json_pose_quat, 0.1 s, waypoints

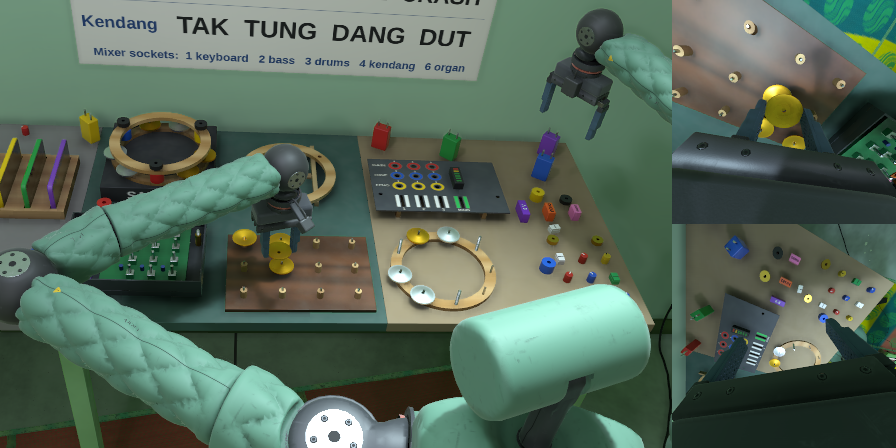R 922 -172 280, 0 0 -100, -68 -73 0, 110. L 622 392 76, 0 0 -100, -43 90 0, 48. Base. Camera -487 271 1166, 74 1 -67, 10 -99 10
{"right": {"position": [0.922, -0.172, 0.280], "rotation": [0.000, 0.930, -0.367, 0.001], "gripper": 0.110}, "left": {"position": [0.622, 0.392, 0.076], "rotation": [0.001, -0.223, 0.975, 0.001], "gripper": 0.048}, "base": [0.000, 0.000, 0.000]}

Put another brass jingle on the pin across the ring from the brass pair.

{"right": {"position": [0.922, -0.172, 0.281], "rotation": [0.002, 0.931, -0.366, 0.000]}, "left": {"position": [0.626, 0.334, 0.076], "rotation": [-0.002, -0.223, 0.975, -0.001], "gripper": 0.043}, "base": [0.000, 0.000, 0.001]}
